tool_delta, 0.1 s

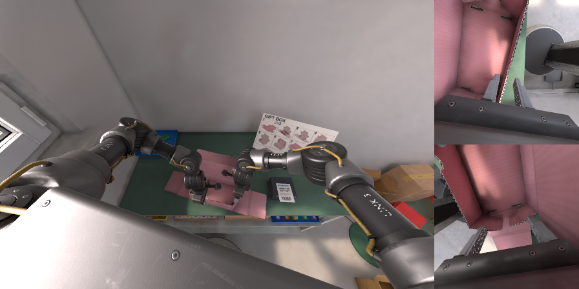R 109 752 287, 0 100 0, 28 0 96, 88. L -61 755 254, 14 99 -3, -24 1 -97, 30. Base. Camera 1626, 0 78 63, 100 0 0

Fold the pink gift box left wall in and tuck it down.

R500499508501500500501 L473483469499500498470 B500500500
